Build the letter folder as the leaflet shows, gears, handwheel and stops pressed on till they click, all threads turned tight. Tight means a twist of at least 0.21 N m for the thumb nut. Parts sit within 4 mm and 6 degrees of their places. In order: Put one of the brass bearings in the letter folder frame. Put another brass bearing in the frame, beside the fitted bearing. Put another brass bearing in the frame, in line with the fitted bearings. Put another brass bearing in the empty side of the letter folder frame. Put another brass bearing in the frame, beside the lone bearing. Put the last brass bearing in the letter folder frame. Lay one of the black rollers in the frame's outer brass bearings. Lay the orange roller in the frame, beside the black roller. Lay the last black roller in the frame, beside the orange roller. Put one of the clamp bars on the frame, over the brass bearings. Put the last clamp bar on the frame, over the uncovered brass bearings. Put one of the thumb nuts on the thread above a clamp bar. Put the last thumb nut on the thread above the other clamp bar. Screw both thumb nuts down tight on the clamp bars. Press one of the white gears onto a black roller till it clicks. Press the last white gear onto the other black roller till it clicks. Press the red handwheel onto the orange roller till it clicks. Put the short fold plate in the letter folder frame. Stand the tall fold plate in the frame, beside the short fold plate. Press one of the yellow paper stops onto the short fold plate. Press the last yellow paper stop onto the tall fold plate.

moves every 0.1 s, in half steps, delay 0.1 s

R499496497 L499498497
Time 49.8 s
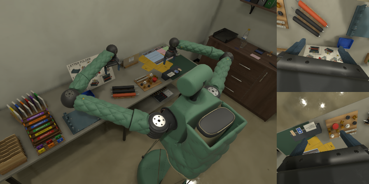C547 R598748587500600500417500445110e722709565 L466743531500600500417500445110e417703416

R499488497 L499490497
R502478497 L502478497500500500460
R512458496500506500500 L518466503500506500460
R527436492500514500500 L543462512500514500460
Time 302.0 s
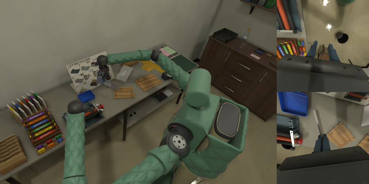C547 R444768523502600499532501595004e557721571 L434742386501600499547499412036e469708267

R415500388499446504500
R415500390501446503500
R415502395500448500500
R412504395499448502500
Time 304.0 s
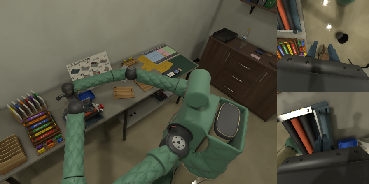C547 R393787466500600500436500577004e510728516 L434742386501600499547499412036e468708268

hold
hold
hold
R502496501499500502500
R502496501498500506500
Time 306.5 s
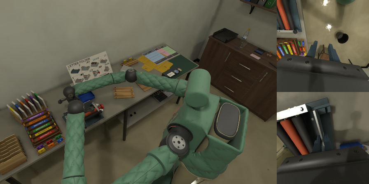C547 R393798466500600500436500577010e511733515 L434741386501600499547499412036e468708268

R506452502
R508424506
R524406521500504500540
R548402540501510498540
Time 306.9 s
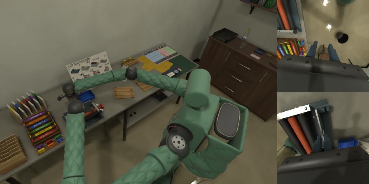C547 R395785468500600500437500577016e512726519 L434742386501600499547499411036e468707268

R567408561503514499540
R581424576503518499540
R588440587501520498540
R590454591501520498540
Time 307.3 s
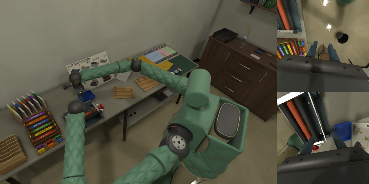C547 R409769482500600502446498584084e523719539 L435741387500600499547499412036e468708268

R590458599501520498500
R589464600501522498500
R587466603503522499500
R585470605504522498500
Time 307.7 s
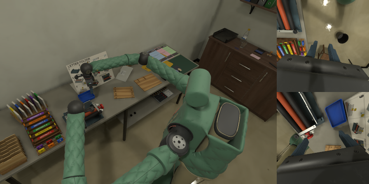C547 R427761502500600504459497591102e540716558 L434741386500600499547499412036e469708267

R583472608504522498500
R579476608501522498500
R577478614503522499500
R573480616503522499500
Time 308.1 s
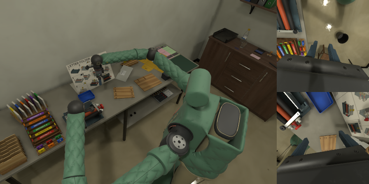C547 R445756528501600506476495597102e559714572 L434741387500600499547499412036e469708267

R570484617503522499500
R567486621503522499500
R562490618503520499500e565494533
R558492620503522499500
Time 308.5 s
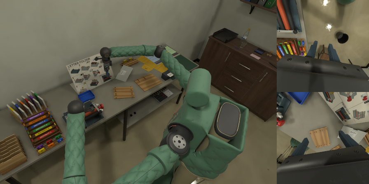C547 R456754549502600507489493599102e576713582 L434741387500600499547499412036e469708267

R556496624504522501500
R555500625504522501500
R552504626504522501500
R547506629504522501500
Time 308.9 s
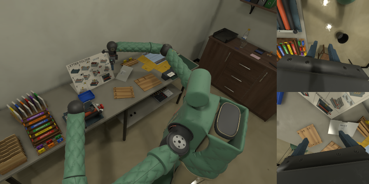C547 R467755575504600509505491599102e591713588 L434741387500600499547499412036e469708267

R540510625504520501500
R538518628503520502500
R536528627503520502500e520512506
R532538626504522501500e511512502
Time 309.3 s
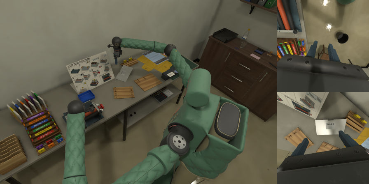C547 R475760604504599511522489597102e599715590 L434741387501600499547499412036e469708267

R527552619504520501500
R522570612504518501500
R517586592503514502500
R513604570503510502500
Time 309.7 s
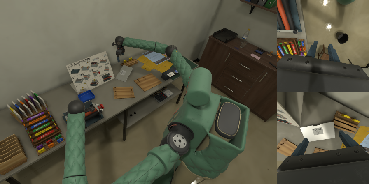C547 R479772624505599512532487594102e601719591 L434741387500600499547499412036e469707267

R508612545502506501500
R505604518
R502584504
R501556498502500501500
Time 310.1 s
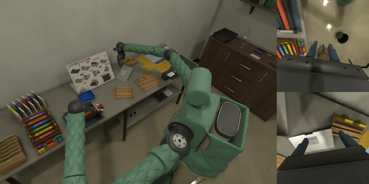C547 R480794630506599512535487593102e600728590 L434741387500600499547499412036e469707267

R499526497
R502508497
hold
hold
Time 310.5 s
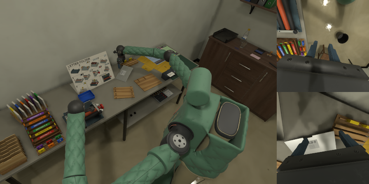C547 R480798630505599513535486593102e600730590 L435741387500600499547499412036e469707267

hold
hold
R501498498
R499498497
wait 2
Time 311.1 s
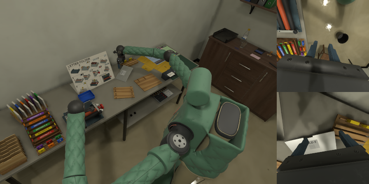C547 R480798630505599513535486593102e600730590 L434741387500600499547499412036e469707267

hold
R503504499499500497500
R502512501
R501522503498500496500
R501524503
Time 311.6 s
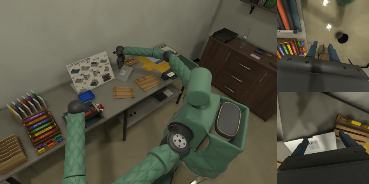C547 R480802630507599512535486593102e598731589 L434741387500600499547499412036e469707267

R503528502499500497500
R505528503
R505526503
R506520502
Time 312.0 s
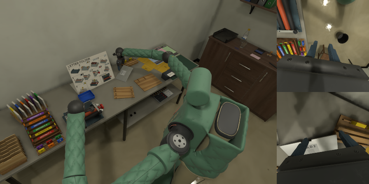C547 R480807631508599512535486593102e597733588 L434741387500600499547499412036e469707267

R507510500
R508502498
hold
R504498498
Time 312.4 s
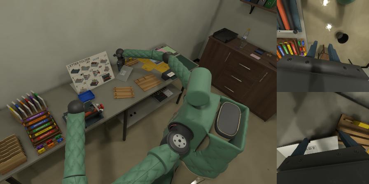C547 R481809631508599512535486593102e597734589 L435741387500600499547499412036e469707267

R503498499500500500460
R503498499500500500460
R503496499500500500460
R503496499500500500460
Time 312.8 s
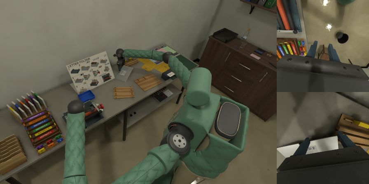C547 R481809631508599512535486593092e597734589 L434741387500600499547499412036e469707267

R503496499500500500490
R503496499500500500490
R501496498500500500490
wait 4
R503490499
R504482498499500502500
R507466497496500502500
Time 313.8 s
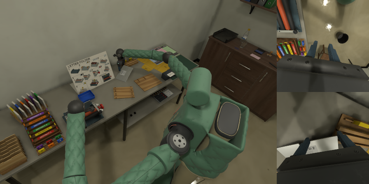C547 R481808631508599512535486593092e598734589 L434741387500600499547499412036e469707267

R508456496493500503500
R512446494493500503500
R516448491493500503500
R522450493493500503500
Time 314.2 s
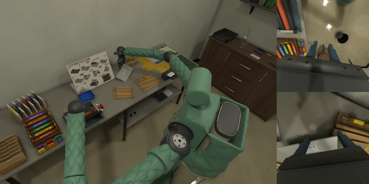C547 R483799630506599509535490593092e602731590 L435741387500600499547499412036e469707267

R523454491493500503500
R526456491492500504500
R528458488492500504500
R532460488493500503500
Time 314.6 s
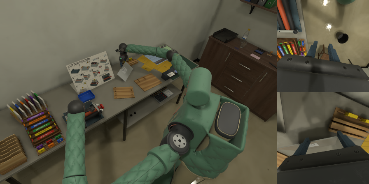C547 R487791628503600505535494593092e609728592 L434741387500600499547499412036e469707267

R535462485493500503500
R535464485493500503500
R534470487493500503500
R523474491
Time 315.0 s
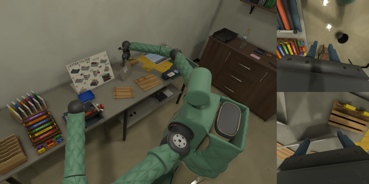C547 R494785626501600501535499594092e618726593 L435741387500600499547499412036e469707267

R509480497
R501486498
hold
hold
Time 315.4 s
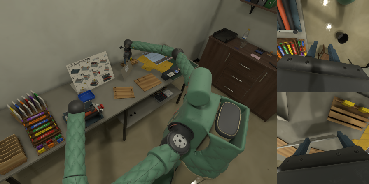C547 R495782625500600500535500594092e619726593 L434741387500600499547499412036e469707267

hold
R503492495499500504500
R506488492502500508500
R511484488504500515500
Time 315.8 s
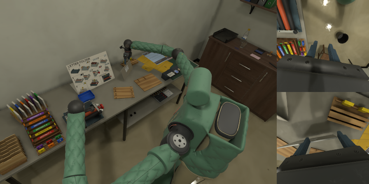C547 R496782625498600501535500594092e621726594 L435741387500600499547499411036e469707267

R513480485505500521500
R516476484507500525500
R516474484509500526500
R514476483507500525500e549498500
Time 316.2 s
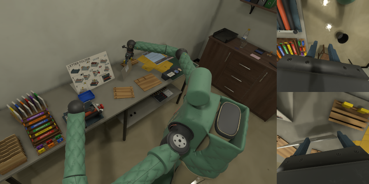C547 R498778622481598508536499593092e634726594 L435741387500600499547499412036e469707267

R515476481507500525500e547498499
R514474483507500525500e543500498
R511468484506500519500e536498498
R504454483504500512500
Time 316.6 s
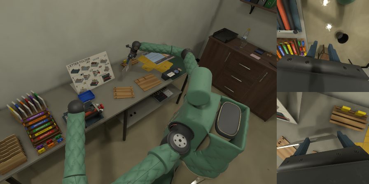C547 R501773619466593513536500593092e645724594 L435741387500600499547499412036e469707267

R492440480
R480440472499502502500
R472446459498504499500
R468458451498506499500
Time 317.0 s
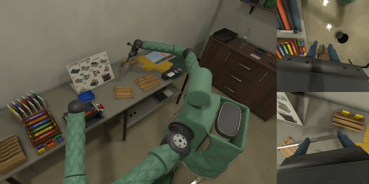C547 R498764615464592514537500593092e643722594 L435741387500600499547499412036e469707267

R463468445497506501500
R460478441499506502500
R460486441500506500500e446496501
R460490441500506500500
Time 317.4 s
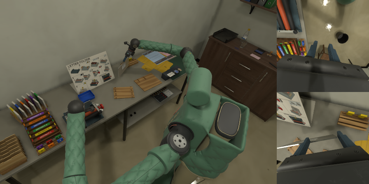C547 R490759604465592516541500591092e635721594 L435741387500600499547499412036e469707267

R459492440497506501500
R460494441497506501500
R460494441500506500500
R460494441500506500500
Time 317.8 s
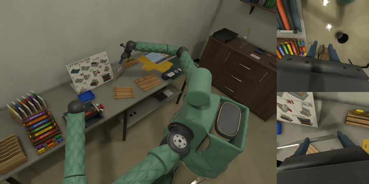C547 R480758590466592518546500589092e624721594 L434741387500600499547499412036e469707267

R460494441499506502500
R460494441497506501500
R462494442497506501500e434500491
R460494441499506502500e432494489
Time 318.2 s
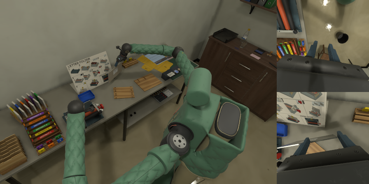C547 R473758580467593518549500587092e613721593 L434741387500600499547499412036e469707267

R461494444499506502500e433498488
R462496442500506500500
R459492440500506500500
R460496441499506502500
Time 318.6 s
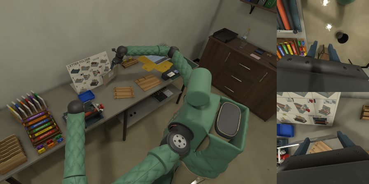C547 R464758568468593521553499585092e601721591 L434741387500600499547499412036e469707267

R461494444497506501500
R462494442497506501500
R462494442499506502500
R462494442499506502500
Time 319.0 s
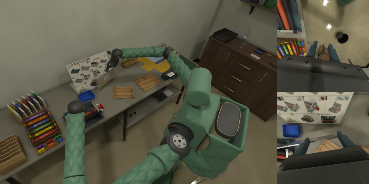C547 R455757556469593521557500582092e589721587 L434741387501600499547499412036e469707267

R464494443499506502500e429496473
R462494442499506502500
R461494444499506502500
R461496444499506502500
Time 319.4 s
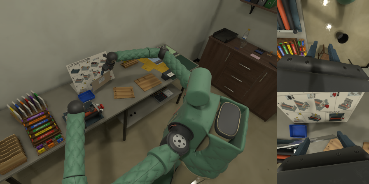C547 R447757544470593523561500579092e577720582 L434741386500600499547499412036e469707267

R460494441500506500500
R462494442500506500500
R462494442499506502500
R462494442499506502500
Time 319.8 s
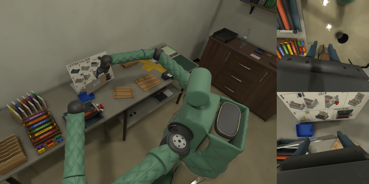C547 R438757533472593525564499577092e564719576 L434741387501600499547499412036e469707267

R463494445499506502500
R461494444499506502500
R461494444499506502500
R462494442499506502500
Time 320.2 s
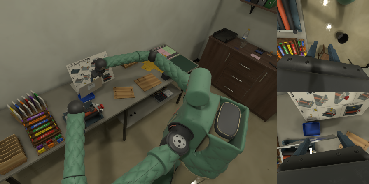C547 R429757521473592526568499573092e553719568 L434741386500600499547499412036e469707267

R462494442499506502500
R462494442499506502500e438494450
R463494445499506502500e440496446 Le490510510
R462496442499504502500 Le493500507
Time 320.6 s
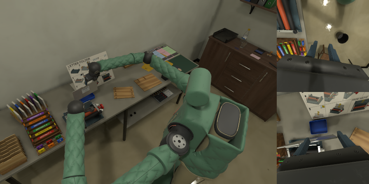C547 R420757509474592528571499570092e541718559 L434742387500600499547499412036e469708267

R461500444499506502500
R464508443501506503500
R464516446501506503500
R469526454499504502500
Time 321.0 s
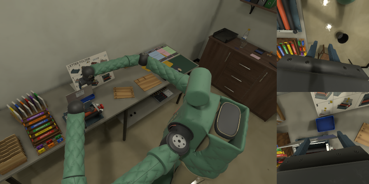C547 R412758497474592529574499567092e532718549 L434742386501600499547499412036e469707267

R472538459499504502500
R485542473
R493542483499502502500
R499528494
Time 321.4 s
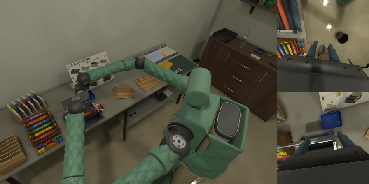C547 R407767490475592530576499565092e527723543 L434742386501600499547499412036e469707267

R501518498
R503506499
hold
R503494499
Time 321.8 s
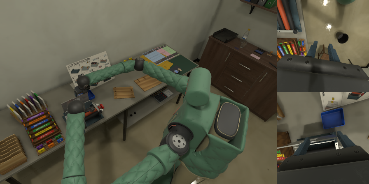C547 R406771489475592530576500565092e526724542 L434741387500600499547499412036e469707267

hold
hold
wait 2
R506494502
hold
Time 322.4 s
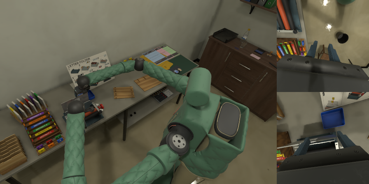C547 R406771490475592530576500565092e527724543 L434741386501600499547499412036e469707267

hold
R503496499
hold
R500496500500500500500
R500494500503500499500
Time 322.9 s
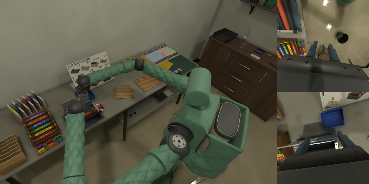C547 R406771490475592530576499565092e527724543 L434741386500600499547499412036e469707267

R499496497504500498500
R501502498
R501506498
R501508498
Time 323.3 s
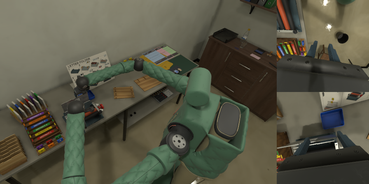C547 R406773489477592532576497565092e526724541 L434741386501600499547499412036e469707267

R501510498
R503514499499500502500
R504518501498500503500
R506524502497500505500
